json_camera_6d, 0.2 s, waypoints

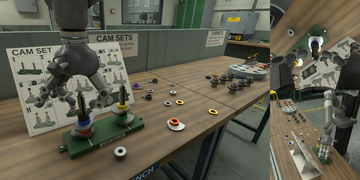R -154 45 438, -5 90 43, -98 -12 15, 44, tips 0 -35 158, 30 116 164, 0 32 160, -30 115 165. Camera 362, 3 -90 -43
{"arm": {"position": [-0.154, 0.045, 0.438], "rotation": [-0.187, 0.410, -0.893, -0.981, -0.121, 0.150], "gripper": 0.044, "thumb": [0.000, -0.035, 0.158], "index": [0.030, 0.116, 0.164], "middle": [0.000, 0.032, 0.160], "ring": [-0.030, 0.115, 0.165]}}

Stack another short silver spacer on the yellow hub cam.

{"arm": {"position": [-0.137, -0.003, 0.431], "rotation": [-0.362, 0.385, -0.849, -0.931, -0.186, 0.313], "gripper": 0.044, "thumb": [0.000, -0.036, 0.158], "index": [0.030, 0.124, 0.157], "middle": [0.000, 0.033, 0.160], "ring": [-0.030, 0.124, 0.158]}}
